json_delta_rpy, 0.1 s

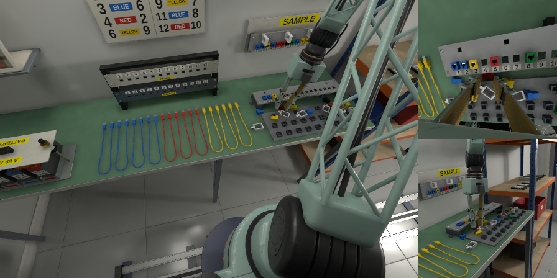R 608 -311 888, -8 17 -98, -28 -95 -15, 38. Base. Camera 48 195 1579, 53 -12 -84, -22 -98 0

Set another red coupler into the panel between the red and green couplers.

{"arm": {"grip": 0.16}}
